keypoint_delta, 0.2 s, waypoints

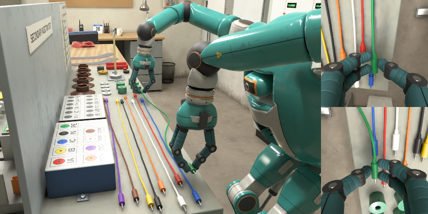R -74 345 1151, -8 100 0, -97 -8 -25, 7, tips 0 -12 146, 12 12 147, -12 12 147. L 72 342 568, -8 100 -4, 97 8 23, 7, tips 0 13 146, 12 -11 147, -12 -12 146. Base. Camera 1189, 0 34 94, 100 -1 0

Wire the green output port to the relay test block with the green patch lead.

R491491481466497497481494500t500505498i500497499m500496499 L483487505467497485481493489t500497499i500502499m500501500 B500500500
